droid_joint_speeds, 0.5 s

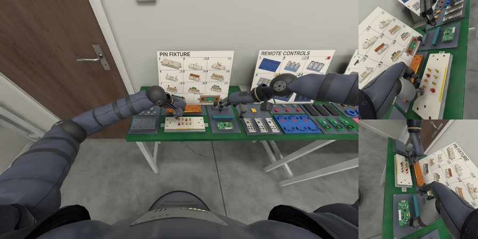R joints -54 120 37 110 119 -31 -29, 498 -243 917, 0 0 -100, 56 83 0, 74, tips 15 2 125, 23 91 125, 7 91 125, -10 40 66, -22 39 59. L joints 62 28 -70 104 51 -67 26, 529 1 861, 0 0 -100, -72 70 0, 5, tips 15 -33 124, 16 -62 125, 7 -43 65, -9 -41 59, -21 -40 53. Torso joints 644. Base. Head 0 52. Camera 125 0 1348, 62 0 -79, 0 -100 0

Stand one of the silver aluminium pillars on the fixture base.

[0.00, 0.00, 0.00, 0.00, 0.00, 0.00, 0.00, 0.23, 0.000, 0.000, 0.000, 0.000, 0.000, 0.000, 0.000, 0.000, 0.000, 0.000, 0.000, 0.000, 0.000, 0.000, 0.000, 0.03, 0.28, 0.13, -0.04, 0.29, 0.07, -0.34, 0.89, 0.000, 0.004, 0.000, -0.001, -0.003, 0.000, -0.002, 0.001, 0.012, -0.002, 0.000, 0.010, -0.001, 0.000, 0.005, -0.001, 0.000, 0.000, 0.000, 0.00, 0.00]
